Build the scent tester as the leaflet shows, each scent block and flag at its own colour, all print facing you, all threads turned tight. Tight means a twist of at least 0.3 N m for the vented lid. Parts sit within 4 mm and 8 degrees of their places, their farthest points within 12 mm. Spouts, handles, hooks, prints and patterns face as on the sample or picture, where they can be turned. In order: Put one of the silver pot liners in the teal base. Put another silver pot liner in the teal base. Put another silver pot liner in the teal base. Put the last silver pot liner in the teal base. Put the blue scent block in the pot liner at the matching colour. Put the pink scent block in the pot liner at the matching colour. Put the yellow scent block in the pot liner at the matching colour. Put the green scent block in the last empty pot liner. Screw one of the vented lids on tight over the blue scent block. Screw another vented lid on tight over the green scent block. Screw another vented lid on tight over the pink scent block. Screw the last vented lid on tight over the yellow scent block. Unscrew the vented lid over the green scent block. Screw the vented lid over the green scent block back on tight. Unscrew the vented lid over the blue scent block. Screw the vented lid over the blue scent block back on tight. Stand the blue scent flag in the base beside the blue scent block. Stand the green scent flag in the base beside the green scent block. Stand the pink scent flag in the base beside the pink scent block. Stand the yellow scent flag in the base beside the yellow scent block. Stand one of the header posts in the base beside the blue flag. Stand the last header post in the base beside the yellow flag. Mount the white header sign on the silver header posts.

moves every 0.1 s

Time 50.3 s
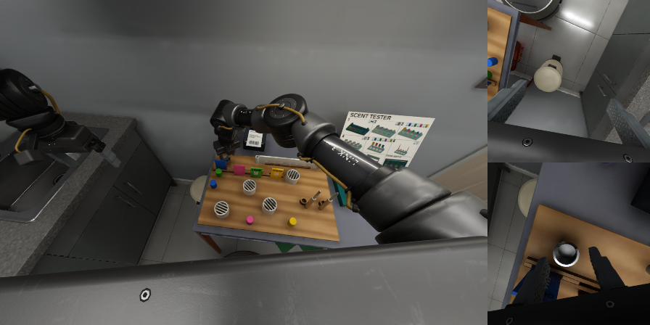C555 R479663374492599515589500546054e528567328 L395596315500600500400500497110e357512271

hold
R500501501
hold
hold
hold
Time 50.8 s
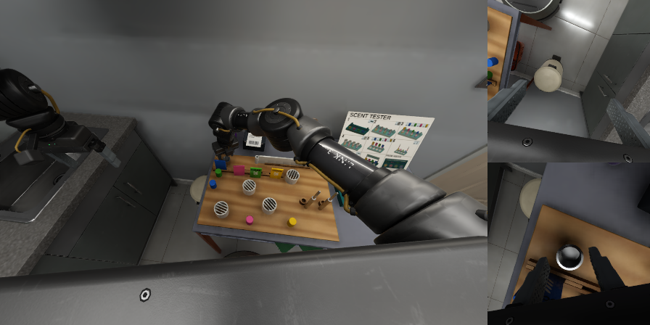C555 R477664374492598515588500547054e525568326 L395596315500600500400500497110e356512270

hold
hold
R501500499
hold
hold
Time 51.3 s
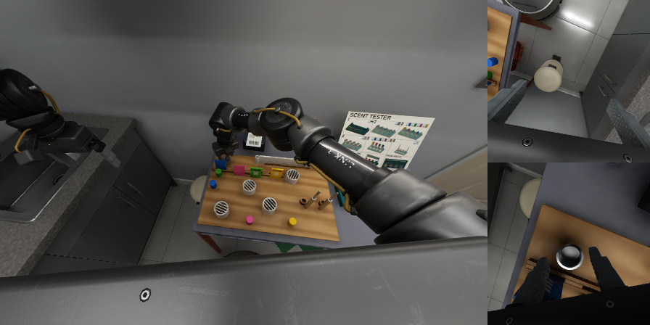C555 R478664374492598515588500547054e525568326 L395596315500600500400500497110e356512270

hold
R500506500
R500512500
R500515500
R500512500
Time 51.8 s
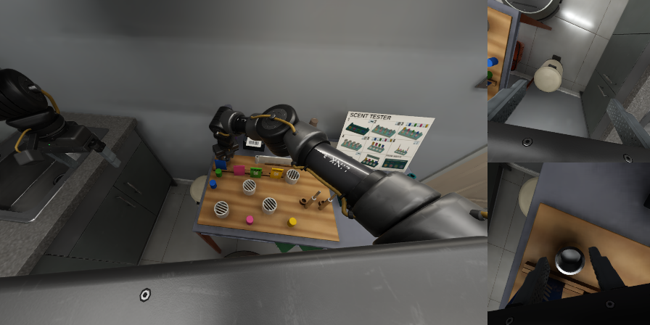C555 R478668374492598515588500547054e523571324 L395596315500600500400500497110e357512270

R501507500
hold
hold
R500500500500500499460
R500500500500500499460
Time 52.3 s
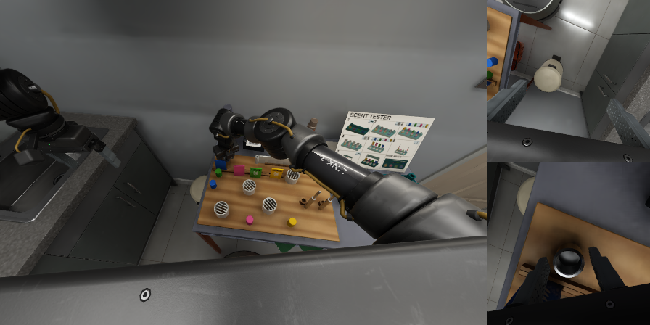C555 R478669374492599515588500547054e522573323 L395596315500600500400500497110e356512270

R499500499500500500460
R501500500500500500460
R501500500500500500461
hold
R500498500
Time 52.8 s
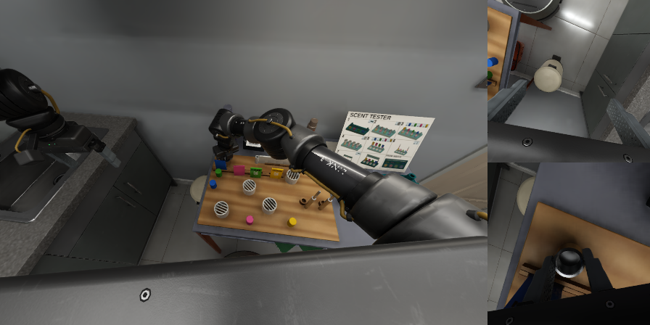C555 R478669374492599515588500547038e522573323 L395596315500600500400500497110e356512270

R500488500
R501476500
R508468498
R516467495e533466520
R531467491
